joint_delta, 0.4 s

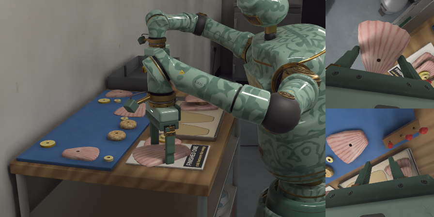R joints 129 55 -96 109 -116 120 48, 507 -264 123, 0 0 -100, -57 -82 0, 44. L joints 119 69 -84 96 145 -135 95, 525 419 118, 0 1 -100, 29 -96 -1, 98. Torso joints 159. Base. Camera 572 1511 601, -4 -95 -32, -100 5 -1

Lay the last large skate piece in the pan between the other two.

R431423538413462495826540 L534422481648548542611497
